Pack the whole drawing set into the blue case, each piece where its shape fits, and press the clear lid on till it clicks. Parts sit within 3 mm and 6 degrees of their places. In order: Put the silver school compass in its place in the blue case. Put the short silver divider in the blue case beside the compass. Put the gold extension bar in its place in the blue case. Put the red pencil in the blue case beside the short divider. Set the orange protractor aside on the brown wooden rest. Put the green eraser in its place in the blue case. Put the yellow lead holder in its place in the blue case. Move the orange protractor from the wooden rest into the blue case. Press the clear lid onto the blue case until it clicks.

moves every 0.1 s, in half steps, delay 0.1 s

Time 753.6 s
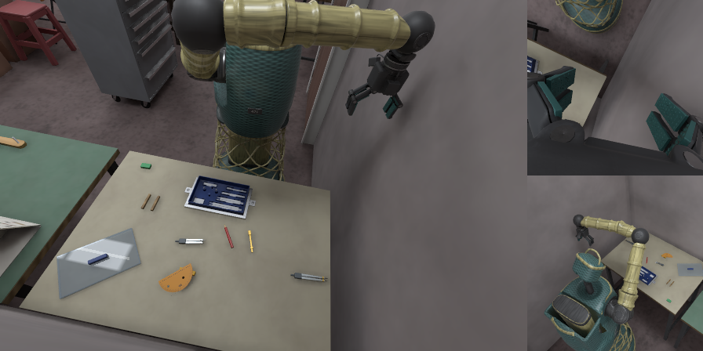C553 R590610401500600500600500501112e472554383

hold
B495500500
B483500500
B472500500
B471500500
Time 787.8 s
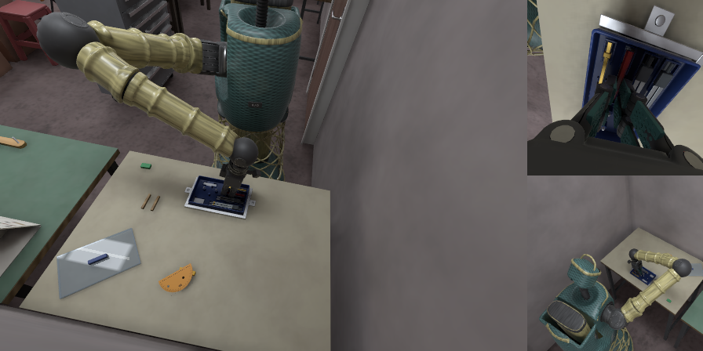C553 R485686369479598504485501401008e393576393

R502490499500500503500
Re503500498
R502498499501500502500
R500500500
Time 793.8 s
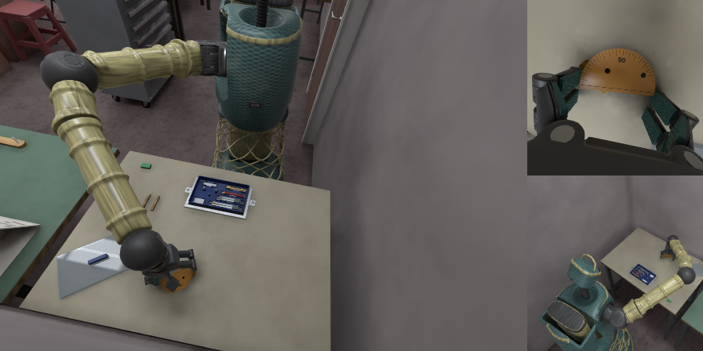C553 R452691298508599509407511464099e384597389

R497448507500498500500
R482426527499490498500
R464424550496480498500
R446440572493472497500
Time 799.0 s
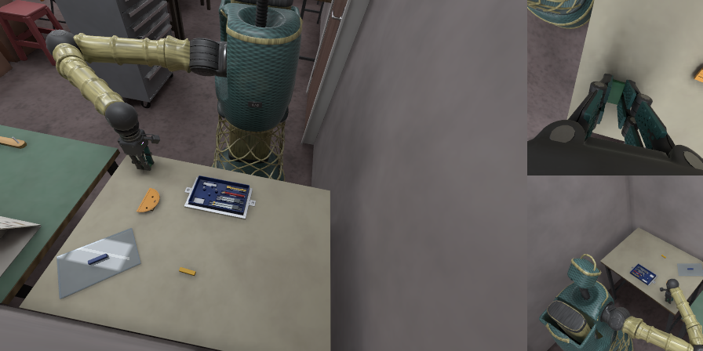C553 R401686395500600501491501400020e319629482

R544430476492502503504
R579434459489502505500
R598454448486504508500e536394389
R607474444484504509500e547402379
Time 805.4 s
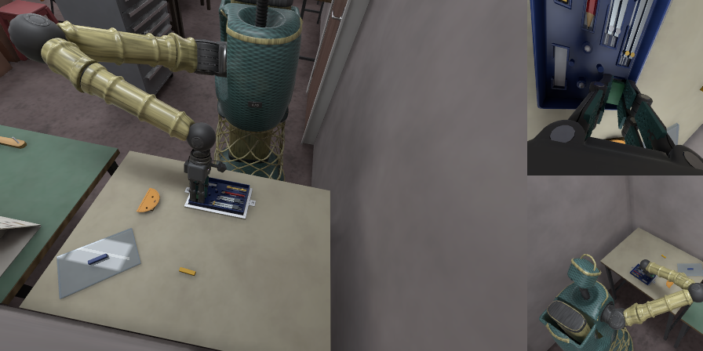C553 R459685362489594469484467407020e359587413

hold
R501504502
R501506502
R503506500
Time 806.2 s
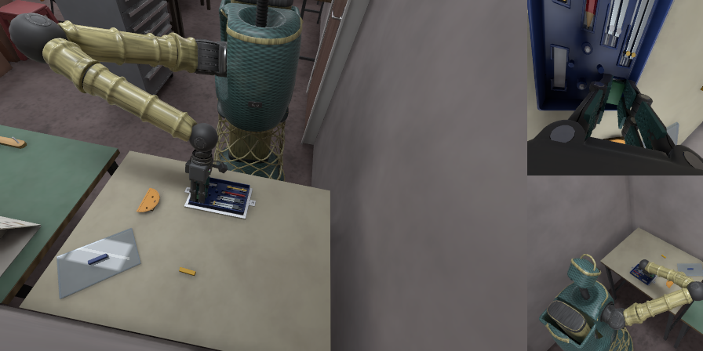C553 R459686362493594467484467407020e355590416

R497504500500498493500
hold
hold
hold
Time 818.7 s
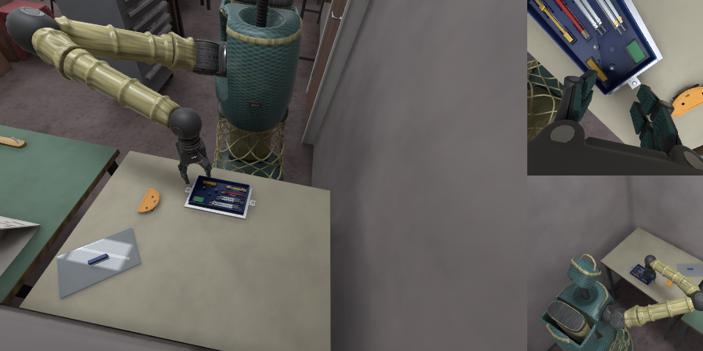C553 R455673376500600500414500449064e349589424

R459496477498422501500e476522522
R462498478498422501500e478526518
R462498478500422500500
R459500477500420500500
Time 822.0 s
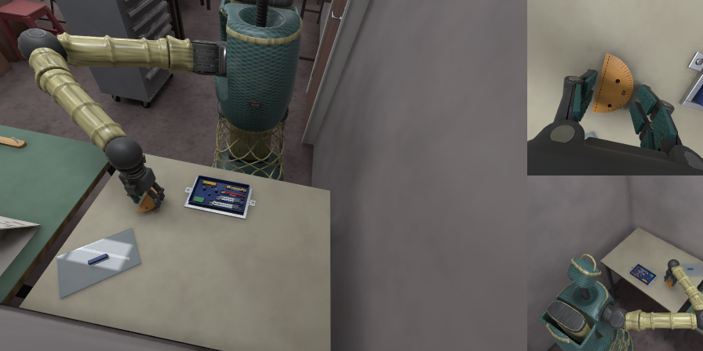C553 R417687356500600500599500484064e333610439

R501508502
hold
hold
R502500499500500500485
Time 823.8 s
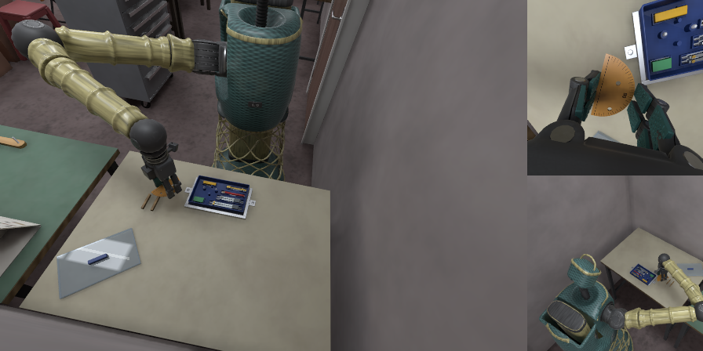C553 R437673362499600499573500432054e340600431

R586504525499574498500e543476450
R584508526499574498500e546472451
R583516524500574497500
R574524521502566499500
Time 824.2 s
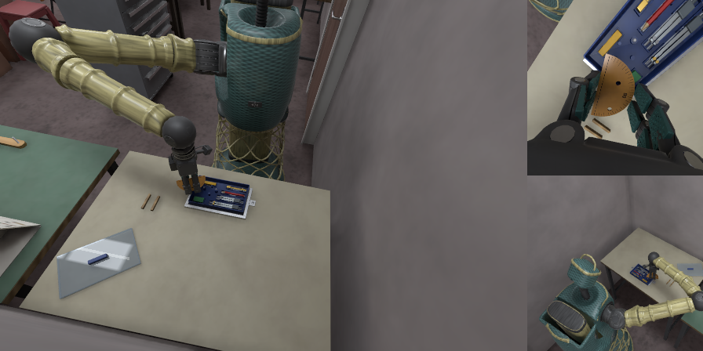C553 R455673367499600499526499403054e350594420

R560532519502554499500
R541536513499534498500
R521532505499514498500
R507520503
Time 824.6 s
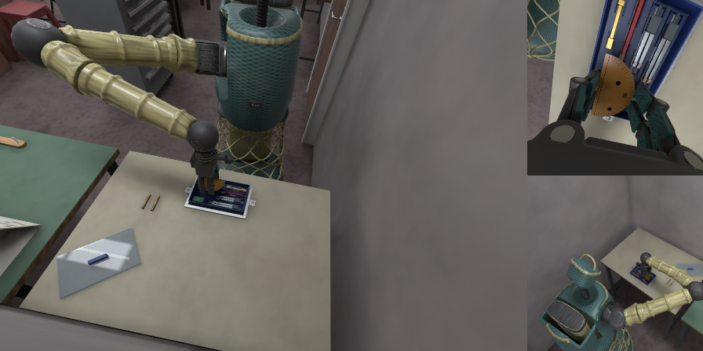C553 R468680371500600500486500401054e360590411

hold
R500500500500500500500
R500498500
hold
R500502500
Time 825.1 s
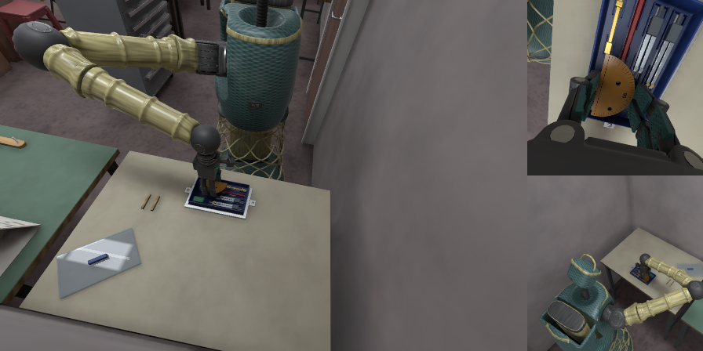C553 R469682371500600500485500401054e360591409

R499506498
R499508498
R500506500
R501504502
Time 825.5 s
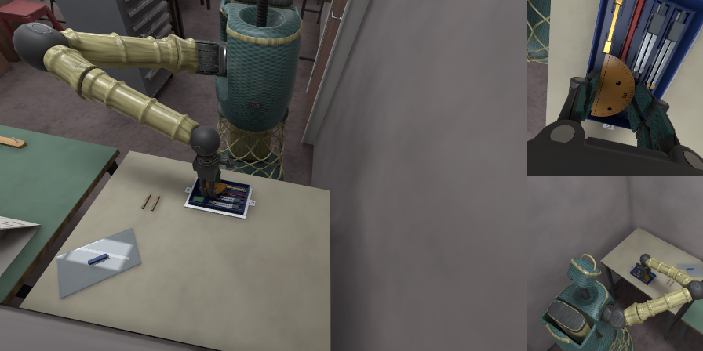C553 R469684371500600500485500401054e360592409

R501502502
R500506500
R500512500
hold
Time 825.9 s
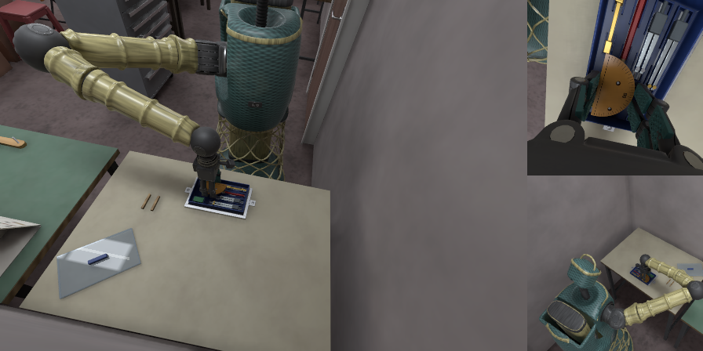C553 R469685371500600500485500401054e360592409

hold
hold
R500500500500500500510
R500500500500500500504
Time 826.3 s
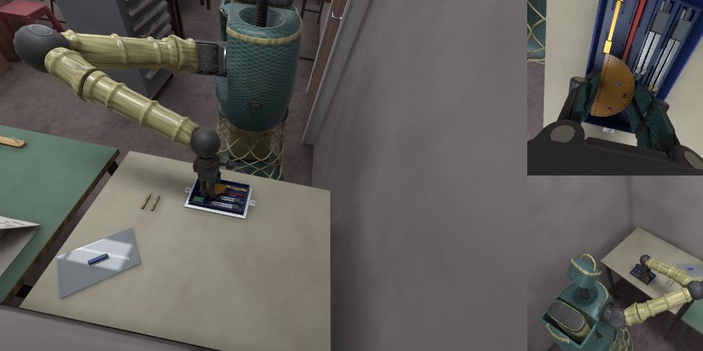C553 R469686371500600500485500401054e361592409

R500486500
R499460498
R482442481500498500477
R452440456500492500500
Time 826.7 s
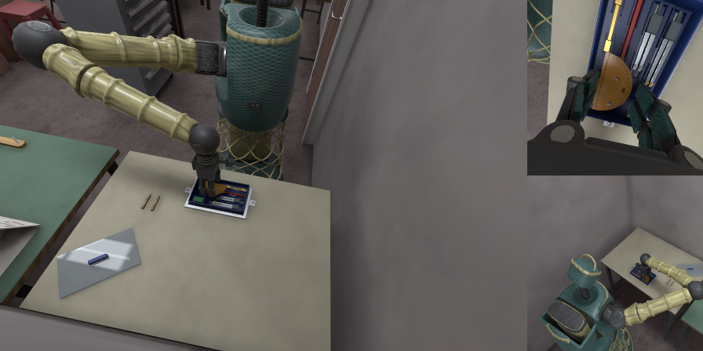C553 R468680371500600500485500401055e360591410

R426454433500484500500e457514540
R416472422500478500500
R412488420501476502500
R411494419500476503500
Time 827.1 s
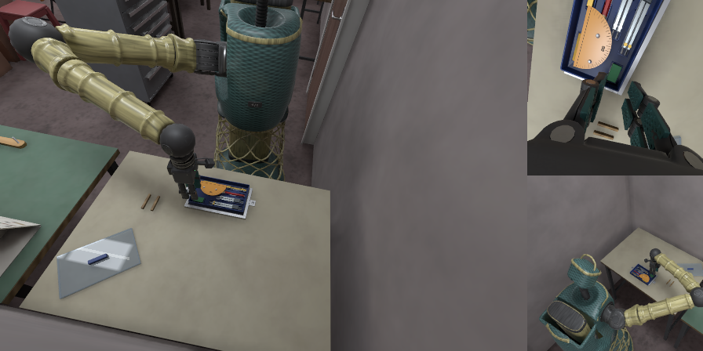C553 R450672354501600500500500400036e351593419

R412498417498476501500
R411500419498474501500
R411502419498474501500
R411502419500476503500
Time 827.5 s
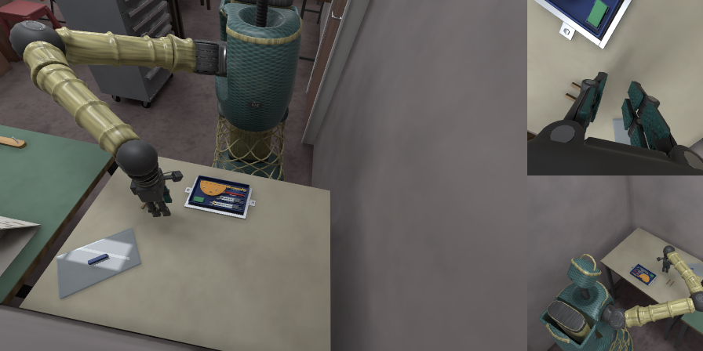C553 R431671336501600500519500402036e347597422

R411502419500476503500
R412502417498476501500e500522490
R412504417498474501500
R411512419500474503500
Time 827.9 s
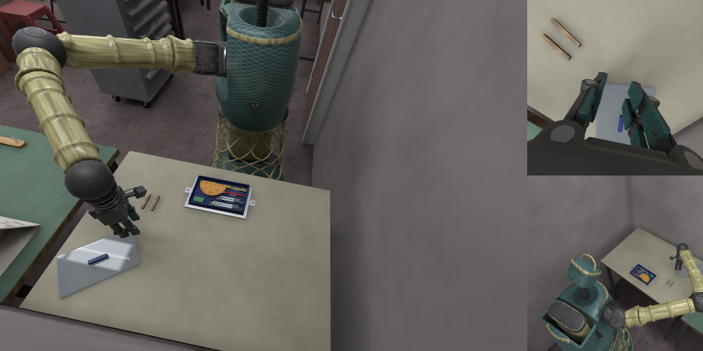C553 R412672319501600501536500407036e348601420

R420520424500478503500
R429530435498482501500
R448536451497488502500
R469538470
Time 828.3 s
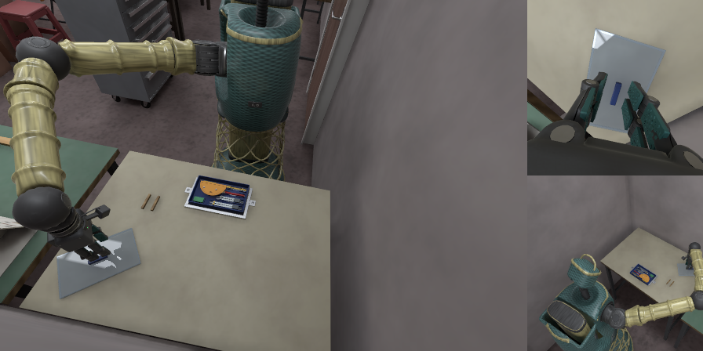C553 R396677305501600501548500413036e350605415

R489528488
hold
hold
R503500500
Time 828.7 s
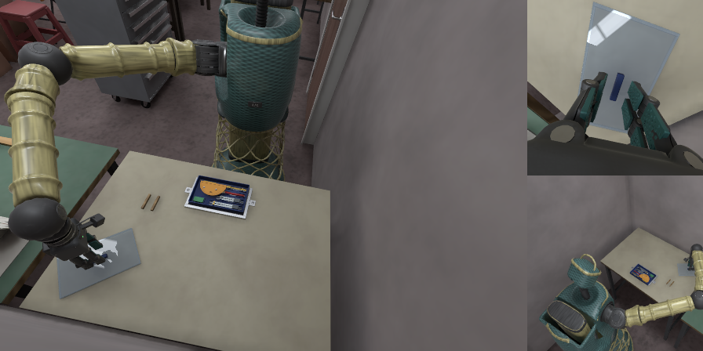C553 R394681304500600500549500413036e351606414

hold
hold
R502510499
R503520498
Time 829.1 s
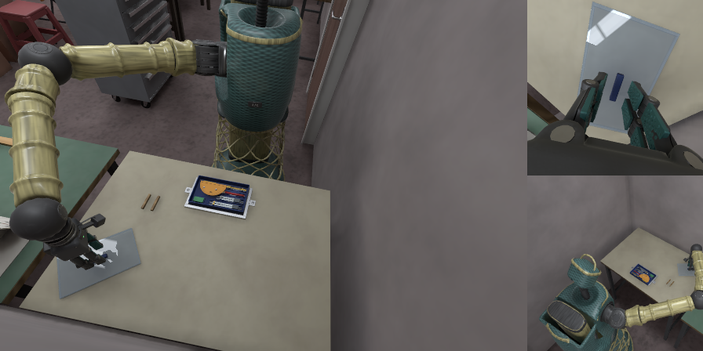C553 R395681303500600500549500413036e351606414

R503526498
R502522499
R500514500
R502508499500500500465
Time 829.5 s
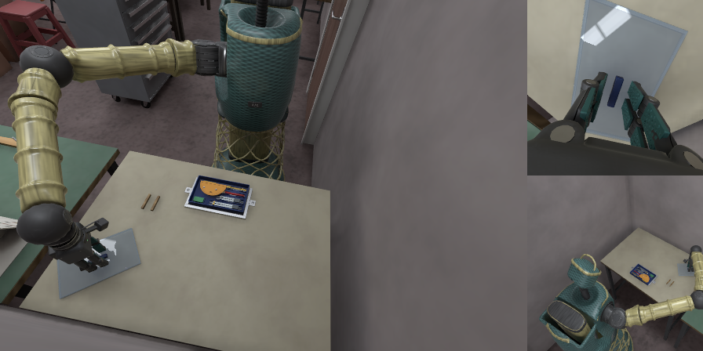C553 R395687303500600500549500413036e351608413

hold
R501502502
hold
R501496502
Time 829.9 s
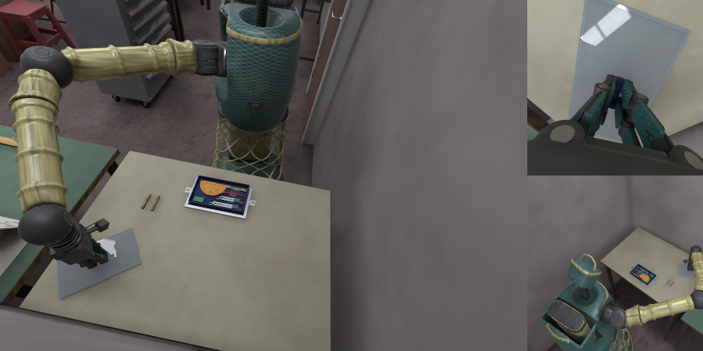C553 R395687303500600500549500413012e351608413

R501472502
R508444504
R534430525500504500500
R563434548500510500500
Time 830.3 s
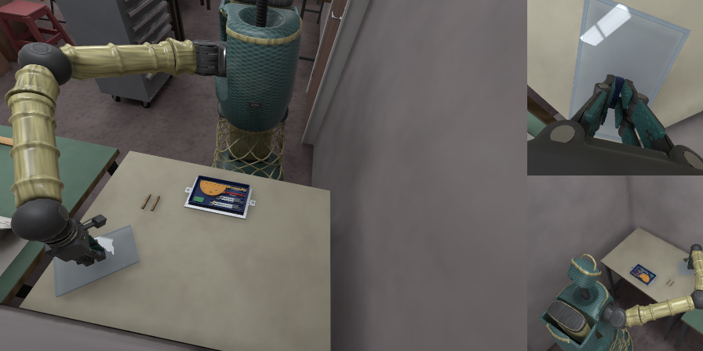C553 R398678305500600500548500412012e351604414

R585456565500516500500
R595476572502522499500
R600490576502526499500e497488510
R601496578502526499500
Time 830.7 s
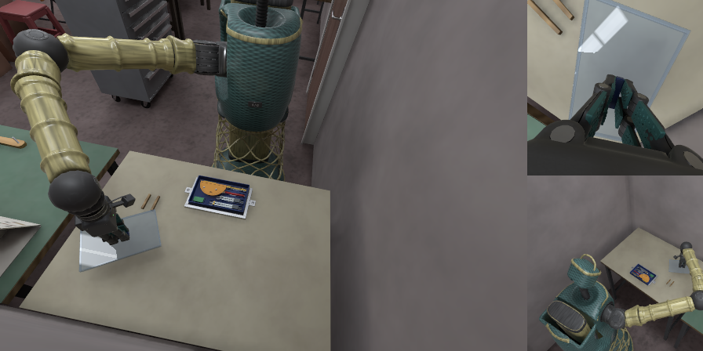C553 R414672318499600499536500407012e350600418

R603498579502526499500
R603498577502524499500
R604500578502526499500
R601500578500526497500
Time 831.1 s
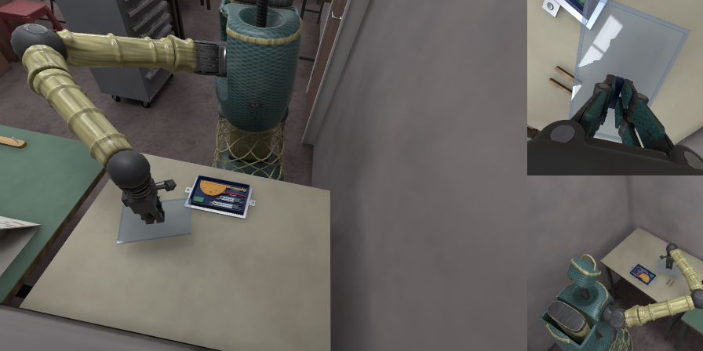C553 R438671336499600499516500401012e352595417

R601500578500526497500
R601502578502524499500e529482475
R604504578502524499500
R600506576502524499500
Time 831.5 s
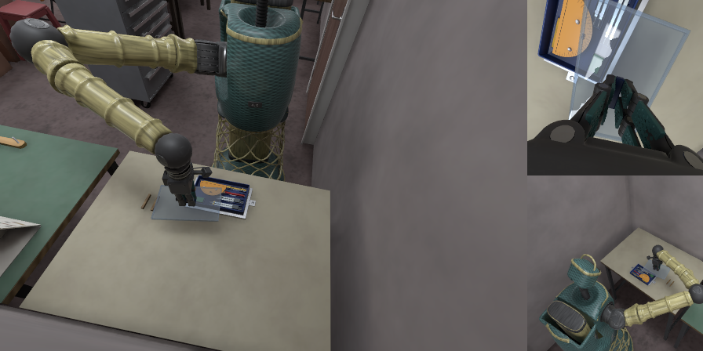C553 R459672353499600499498499400012e358590412

R591512570502522499500
R581520563500518497500
R556526544
R532526524502504499500
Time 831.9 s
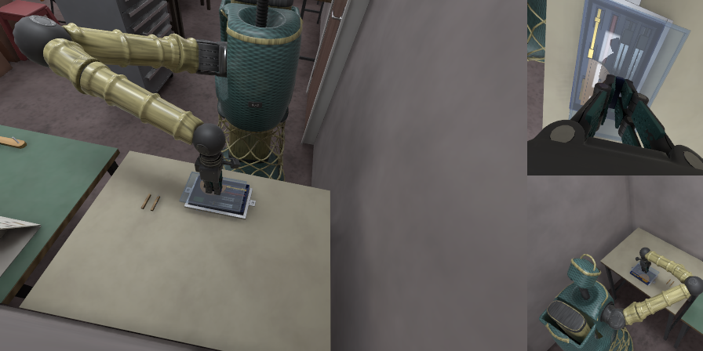C553 R474675365499600499486499401012e366586407

R514518510
hold
hold
hold
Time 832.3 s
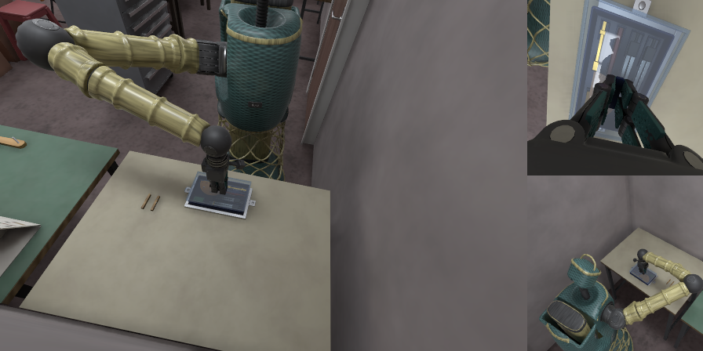C553 R477678367500600500485500401012e368587404

R500508500
R501514502
R501516502
R500514500
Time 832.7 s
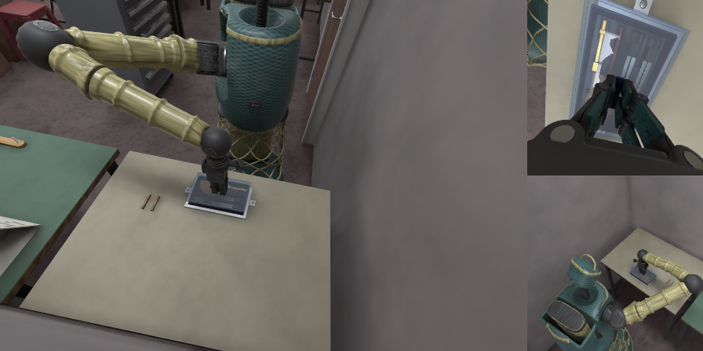C553 R477680367500600500485500401012e369587404

R500512500
R501512502
R501516502
R501524502
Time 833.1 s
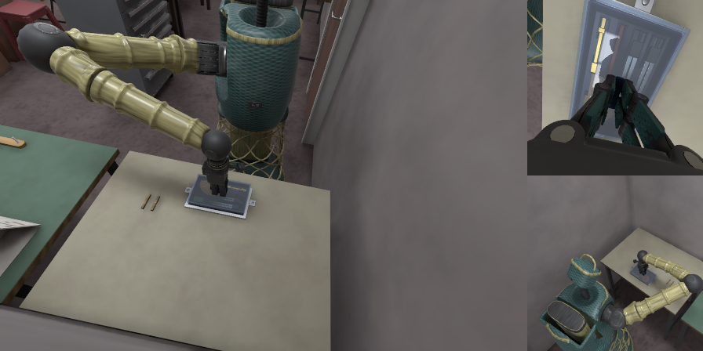C553 R477682367500600500485500401012e369588403

R498528501
R500532500
R500532500502500499500
R500530500
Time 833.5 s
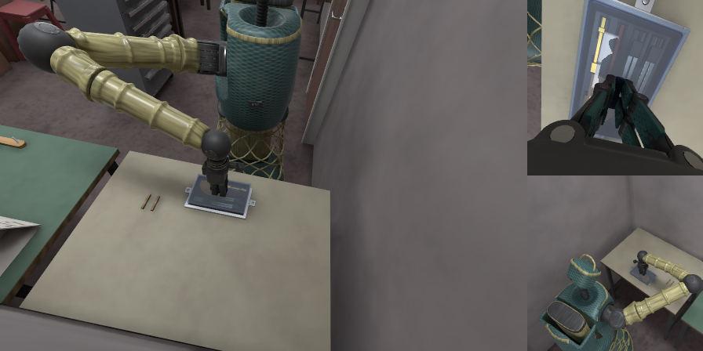C553 R477683367500600499485499401012e369588403

R500518500
R500506500e494512499
R500496500e496506501
R501488502
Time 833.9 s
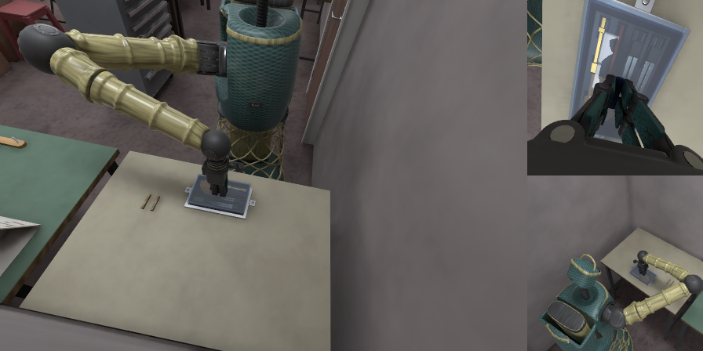C553 R477683367500600500485500401012e368589403

R501486502
hold
hold
hold
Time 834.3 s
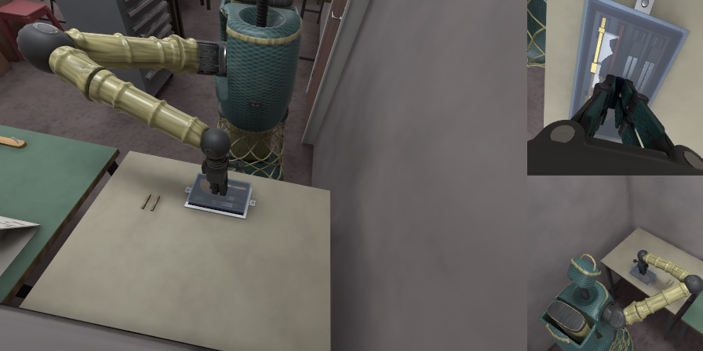C553 R477681367500600500485500401012e368589403

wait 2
R500504500
R500508500500500500514
R501506502
hold
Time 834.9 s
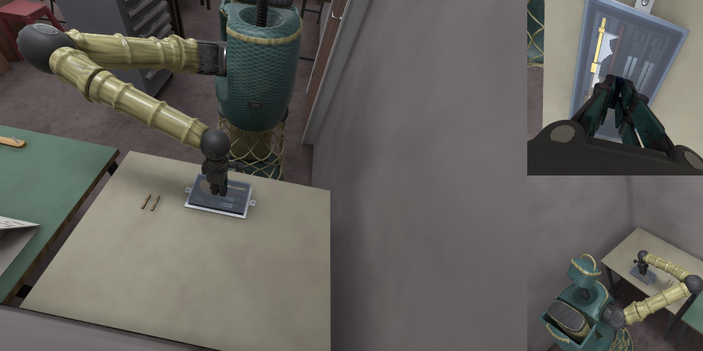C553 R477682367500600500485500401017e368589403

hold
R502500499
R502492499
R500482500500500500534
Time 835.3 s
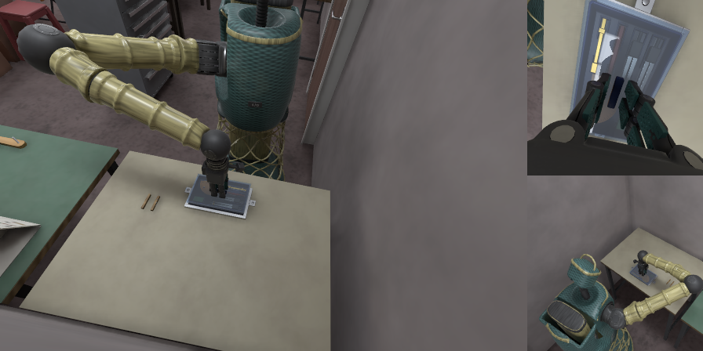C553 R477682367500600500485500401026e368589403

R500462500
R500442500
R502420499
R502406499
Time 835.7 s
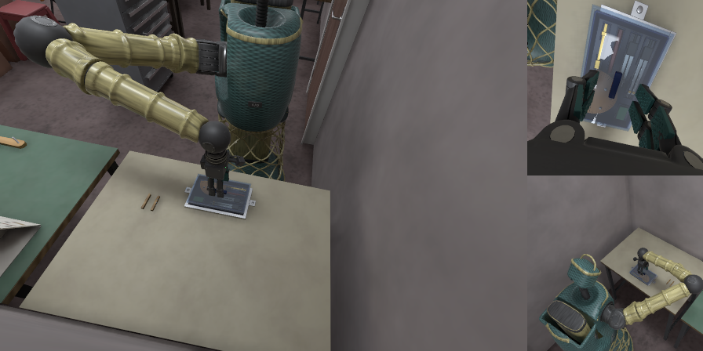C553 R477673367501600500485500401060e368586405

R502402499e497466524
R501408502e498470521
R501430502
R502454499
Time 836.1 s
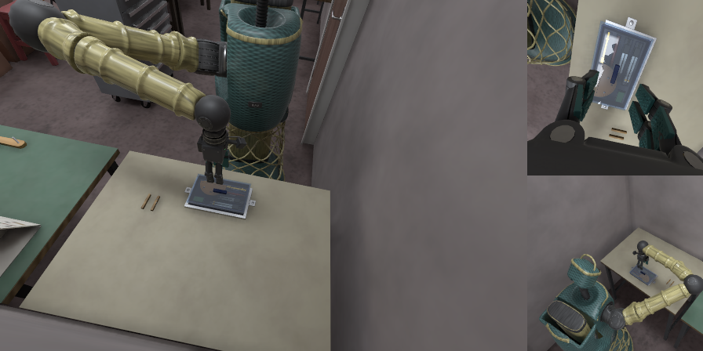C553 R477652367501600500485500401060e367578411

R502478499
hold
hold
hold
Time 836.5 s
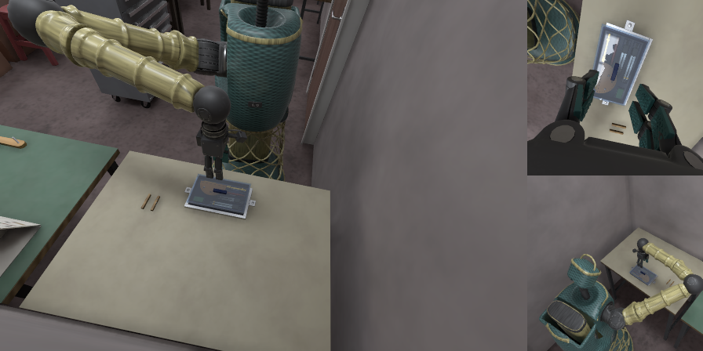C553 R477648367500600500485500401060e367575412

hold
hold
hold
hold
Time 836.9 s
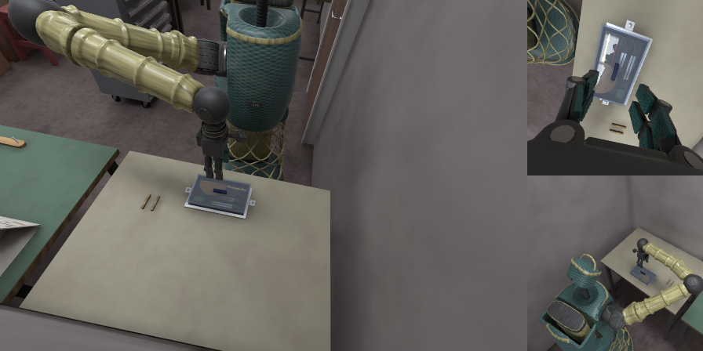C553 R477648367500600500485500401060e367576412

hold
hold
hold
hold
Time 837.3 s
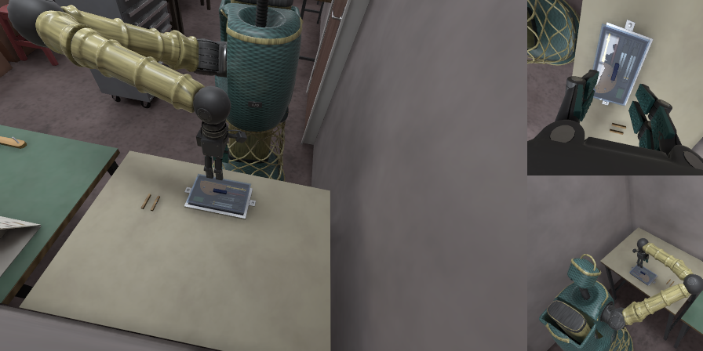C553 R477648367500600500485500401060e367576412

done
